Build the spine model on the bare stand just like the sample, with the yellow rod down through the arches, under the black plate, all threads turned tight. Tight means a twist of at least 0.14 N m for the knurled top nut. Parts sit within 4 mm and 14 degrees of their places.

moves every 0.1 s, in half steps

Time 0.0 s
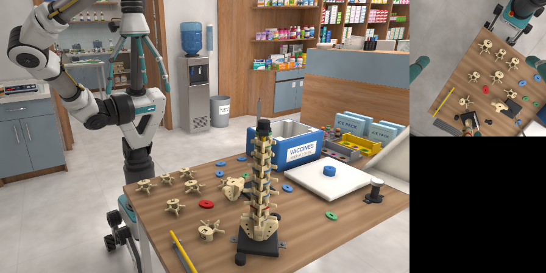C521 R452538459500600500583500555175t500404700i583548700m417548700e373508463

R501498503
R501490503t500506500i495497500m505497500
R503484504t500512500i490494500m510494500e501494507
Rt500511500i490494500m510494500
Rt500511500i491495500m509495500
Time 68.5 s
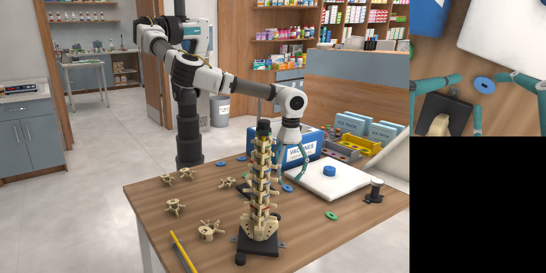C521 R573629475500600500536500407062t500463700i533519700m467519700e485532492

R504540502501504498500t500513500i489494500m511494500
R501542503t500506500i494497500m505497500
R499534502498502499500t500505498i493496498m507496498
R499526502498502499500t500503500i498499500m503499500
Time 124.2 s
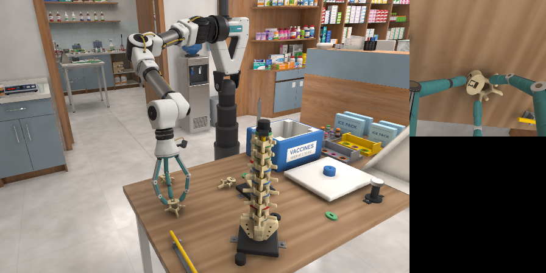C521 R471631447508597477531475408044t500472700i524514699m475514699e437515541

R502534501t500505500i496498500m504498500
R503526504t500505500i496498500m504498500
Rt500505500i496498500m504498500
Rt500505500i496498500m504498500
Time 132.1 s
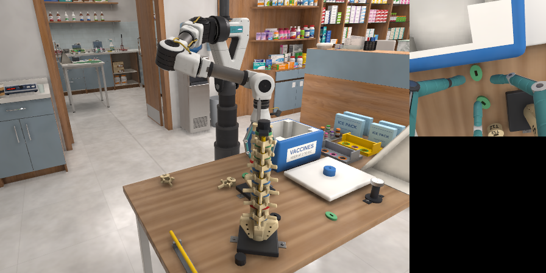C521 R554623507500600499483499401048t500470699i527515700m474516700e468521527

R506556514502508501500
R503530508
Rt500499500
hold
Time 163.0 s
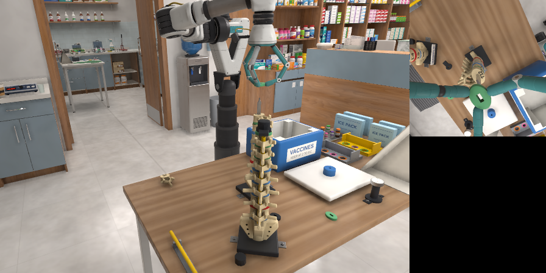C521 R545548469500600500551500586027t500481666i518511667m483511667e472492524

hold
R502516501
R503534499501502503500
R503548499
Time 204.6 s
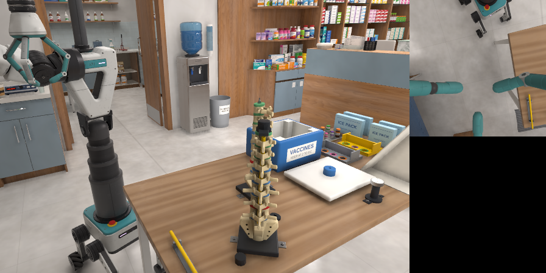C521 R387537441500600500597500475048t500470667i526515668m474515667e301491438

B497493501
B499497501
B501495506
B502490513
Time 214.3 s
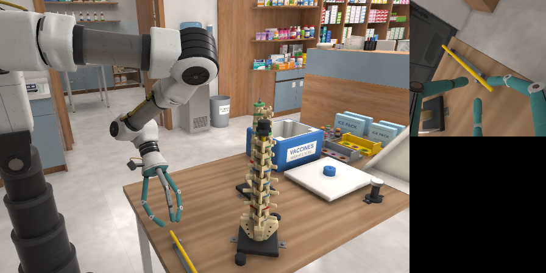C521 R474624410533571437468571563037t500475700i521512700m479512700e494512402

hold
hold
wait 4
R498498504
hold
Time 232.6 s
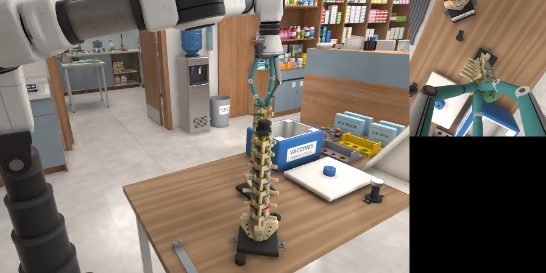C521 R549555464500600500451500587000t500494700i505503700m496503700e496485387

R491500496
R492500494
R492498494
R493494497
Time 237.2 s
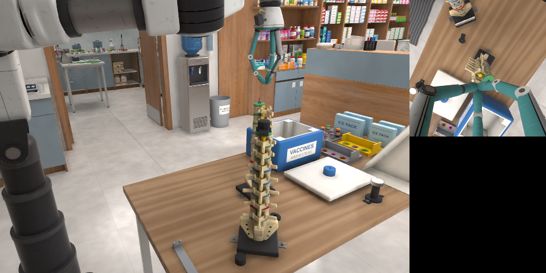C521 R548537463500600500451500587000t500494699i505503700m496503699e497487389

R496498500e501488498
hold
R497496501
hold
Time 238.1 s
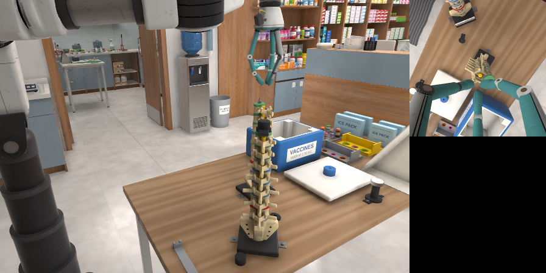C521 R548537462500600500451500587012t500486702i510506702m491506702e497485388

Rt500436503i554531503m441534503
Rt500451496i553531494m443533493
Rt500466493i535521492
Rt500481495m484509494
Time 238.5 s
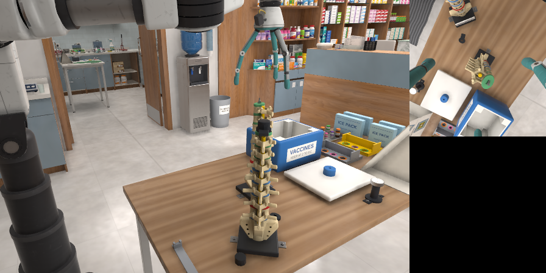C521 R548537463500600500451500587174t500408701i581547701m418548701e497485388

hold
Rt500499499i501500499
R500502496500504500500t500506500i495497500m505497500
R505512489500510500500t500511500i490494500m510494500
R511522481500518500500t500511500i489494500m510494500
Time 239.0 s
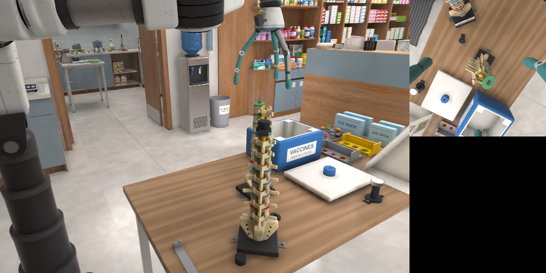C521 R548537462500600500453500588165t500411700i577544700m423545700e497486388

R515528474500524500500t500511500i490494500m510494500
R521536466500530500500t500511500i490494500m510494500
R524544458500536500500t500511500i490494500m510494500
R531552450500542500500t500511500i490494500m510494500
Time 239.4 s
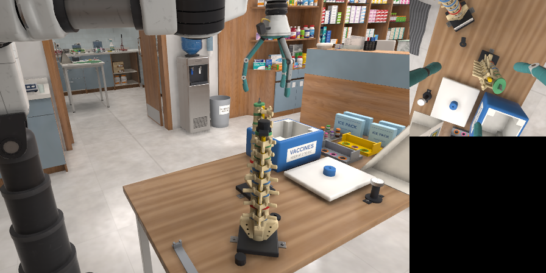C521 R551542458500600500464500593137t500424700i565537700m435538700e497489385

R534558448501546498500t500511500i490494500m510494500
R536560444501548498500t500511500i490494500m510494500
R537562442500550500500t500511500i490494500m510494500
R537564442500552500500t500511500i490494500m510494500
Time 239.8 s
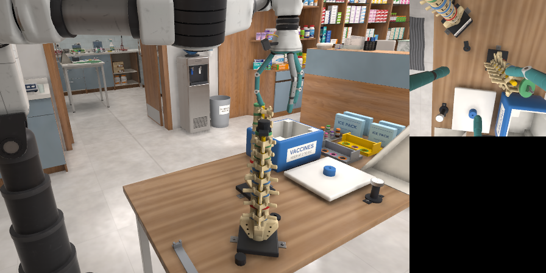C521 R558553448500600500492500600103t500441700i550529700m450529700e497494380

R538564440500552500500t500511500i490494500m510494500e499524479
R538568440500554500500t500511500i489494498m510494499
R538568440501554498500t500512492i489494488m510494489
R535572441499556497500t500512481i490494478m510494479
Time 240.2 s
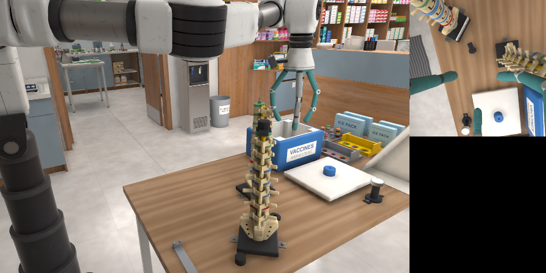C521 R564564439500600500522500598070t500457697i534520695m464520696e497498376

R532574442499558497500t500512471i492495473m509495472
R528578447500560500500t500504497i498499500m503499500
R521584452500562500500t500505498i495497498m506497498
R513588460500564500500t500501496i500500499m500500499
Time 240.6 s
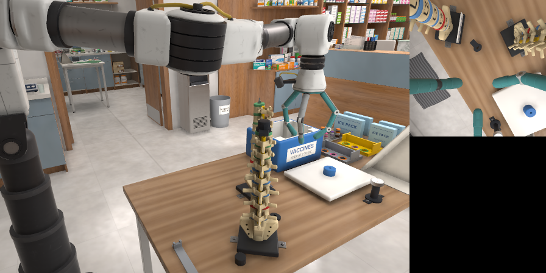C521 R570577430500600500552500585050t500468682i527515680m473516681e496504374

R502592468501566498500t500503493i497498493m503498492
R491596478501566498500t500504497i495498496m504497496e491542491
R480598486501566498500t500500494i501501494m499501494
R469598494500564500500t500498499i502501500m498501500
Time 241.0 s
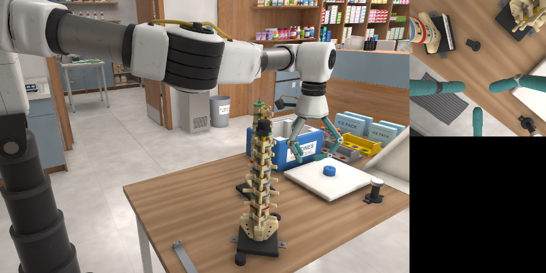C521 R570592426500600500579500561040t500473672i522513671m477513672e494511372

R461600503500564500500t500501498i499499499m501499499
R455600511500562500500t500500499i500500499m500500499
R450600516500562500500t500503497i497498497m503498497
R447600517500562500500t500504497i495497496m505497496
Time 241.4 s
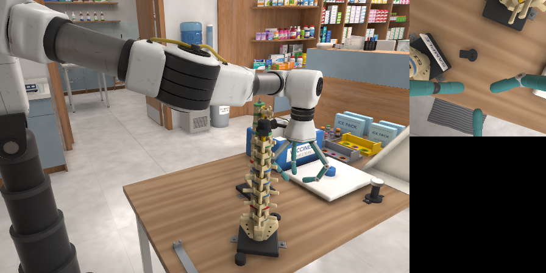C521 R564609427500600500595500530042t500472669i523513669m477513670e492519371

R447600519501560498500t500498498i503502498m497502498
R449598518501556498500
R454596518500550500500e481548517
R464586516500540500500i502501500e484540524
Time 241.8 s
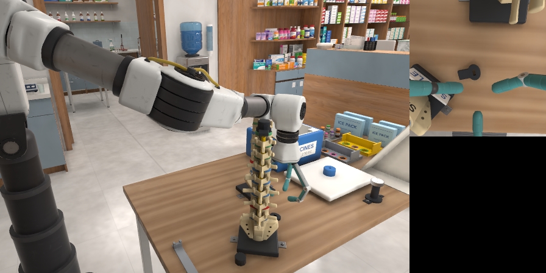C521 R556625429500600500600500499047t500470667i526515667m474515668e488528371

R475576510500526500500
R485554504
R492530503501506498500
hold
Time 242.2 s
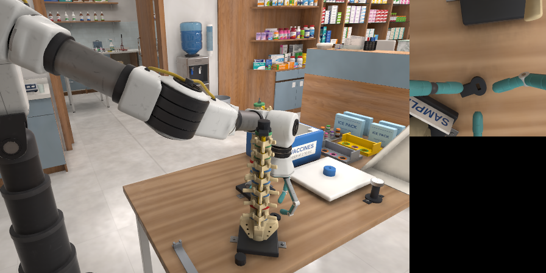C521 R554635431500600500599500488048t500470667i526515667m474515668e486532374

hold
hold
hold
R498522499t500503500i497498500m503498500
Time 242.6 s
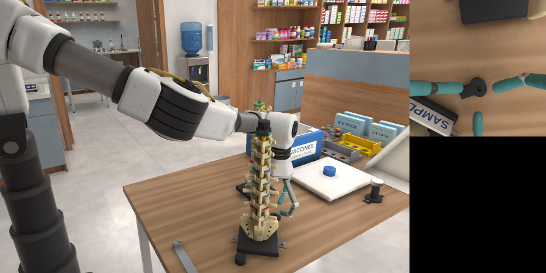C521 R554636431500600500599500487048t500470667i526515667m474515668e486533374

R499546497t500505500i496498500m504498500
R498556499t500505500i496498500m504498500
R497548501t500505500i496498500m505497500
R497530501t500505500i496497500m505497500
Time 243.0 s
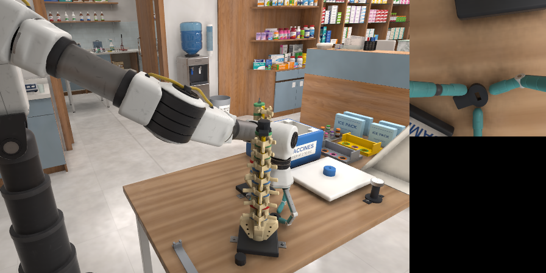C521 R554644431500600500599500487036t500476667i521513667m479512668e485536379

Rt500505500i496497500m505497500
Rt500504501i496498500m505497500
Rt500500501i499500499m501499499
Rt500502499i496498498m504498498
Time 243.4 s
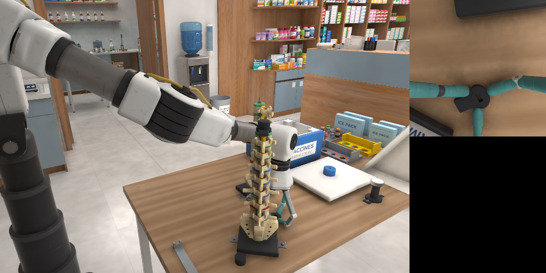C521 R554645431500600500599500487029t500480667i519511668m482510668e484536381

Rt500503498i495497497m505497497
hold
R496502498m504498498
R496496498t500502500
R496488498
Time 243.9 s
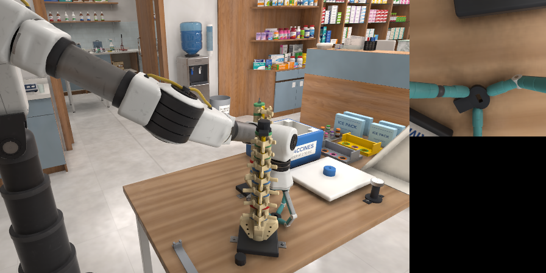C521 R554645431500600500599500487028t500480666i518510667m483510667e484537380

R496482498
R496474500
R497460501t500503499
R497446501
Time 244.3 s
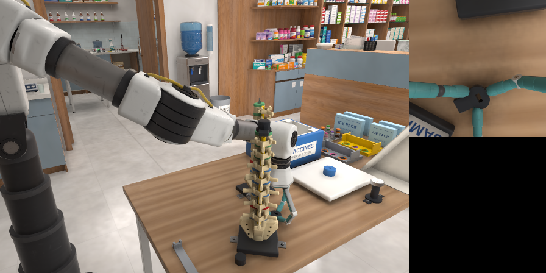C521 R554643430500600500599500487028t500480667i518510667m483510667e485536378

R497422501m504498499e516466468
R496402500e519458460
R496386500e519452456
R496382498e518452462
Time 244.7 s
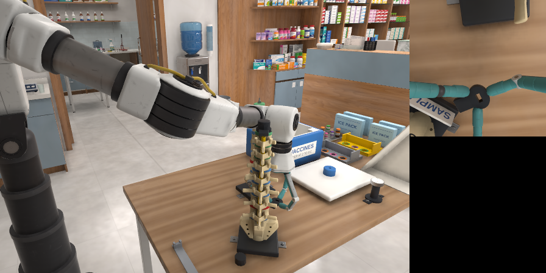C521 R554629430501600500599499487028t500480667i518510667m483510667e487530371

R506378496499494502500
R517376493499486502500
R537376487499474502500
R552376480500462500500
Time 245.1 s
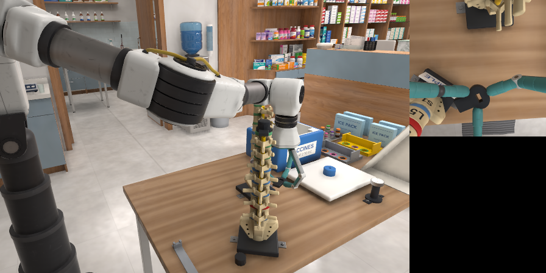C521 R556613430500600500600500491028t500480667i518510667m483510667e490521366

R561374478500454500500
R561372485500446500500
R548370501499442502500
R533370518497438501500e519432543
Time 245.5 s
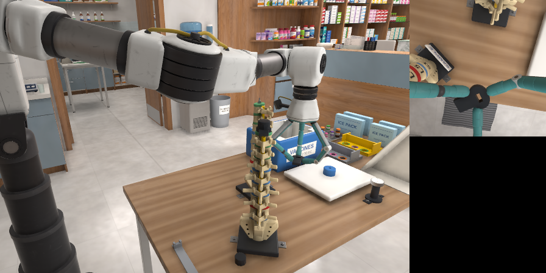C521 R567591427500600501598500521028t500480667i518510667m483510667e493512369

R513372537498436499500e518436542
R493378556498436499500e512438539
R472388573498438499500e508452539
R454400587500440500500e509458542
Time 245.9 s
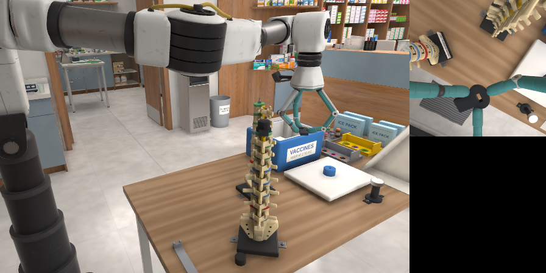C521 R567571434500600500585500553028t500480667i518510667m483510667e496502375

R442410597500444500500
R437416598500448500500
R434420601500450500500
R431422602499450502500
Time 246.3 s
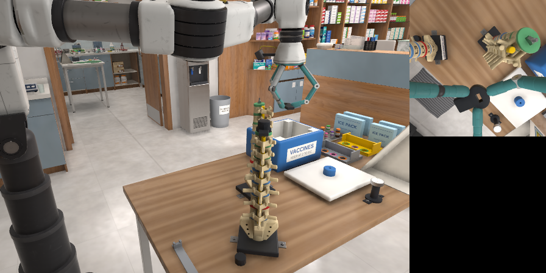C521 R559558450501600500565500576028t500480667i518510667m483510667e497497381

R431424602499450502500
R434430597500452500500
R446454580500460500500e496474549
R459482558500470500500
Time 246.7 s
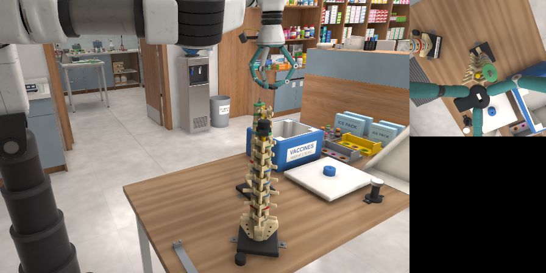C521 R549548464500600500545500589028t500480667i518510667m483510667e496493391

R475498534t500503498i496498499m504498498
hold
hold
hold
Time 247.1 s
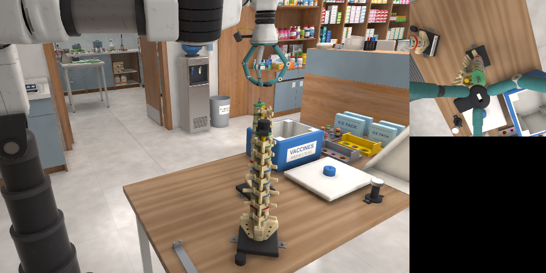C521 R546548469500600500536500593028t500481666i518510667m483510667e496492393

hold
R493516501503506499500
R491532500504514497500
R490548497504514495500
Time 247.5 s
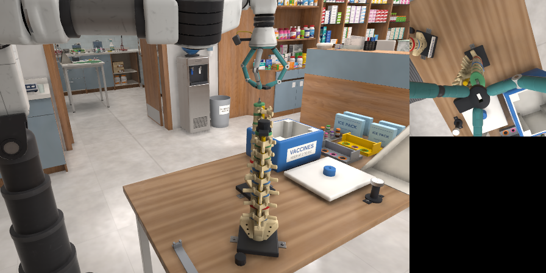C521 R545550469500600501538499592028t500481666i518510667m483510667e496493392

R492552498
R494548499503506499500
R495542502
R497534501
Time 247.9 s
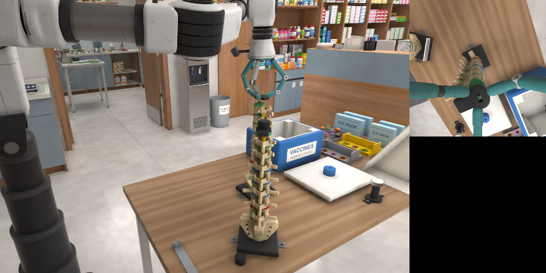C521 R545559469501600502543497590028t500481666i518510667m483510667e496498389

R497530501
R496520500
R496510500
hold
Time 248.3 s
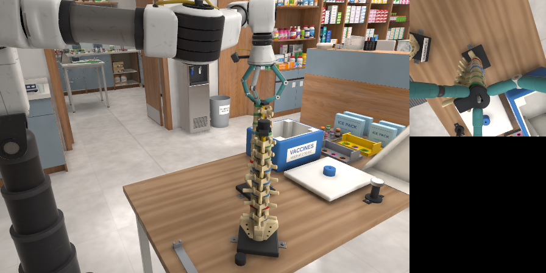C521 R545562469501600502543497590028t500481666i518510667m483510667e496500389

hold
R497498501
hold
Rt500501500i496499499
Ri499499500m501499500
Rt500499500i501500500m499500500
Rt500499500i501501500m499501500
Rt500498500i502501500m498501500
Rt500497500i502501500m498501500
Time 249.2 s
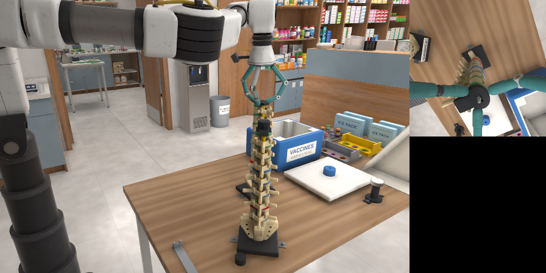C521 R545562469501600502543497590032t500478666i520511668m481511667e496500389

Rt500494500i505503500m494503500
Rt500494501m494503500
hold
Rt500498501m499501500
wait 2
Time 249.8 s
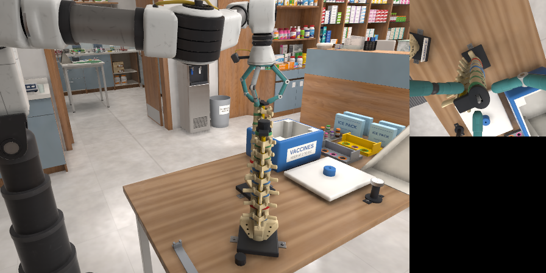C521 R545562469501600502543497590045t500471667i525514668m475514668e496500389

hold
R496496500
R496492500
R496482500
R497468501
R497454501
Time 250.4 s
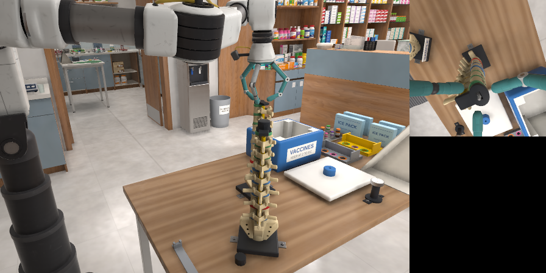C521 R545560469501600503543497590045t500471667i525514668m475514668e496500389

R497448501
R497458501
R496474500498500499500
hold
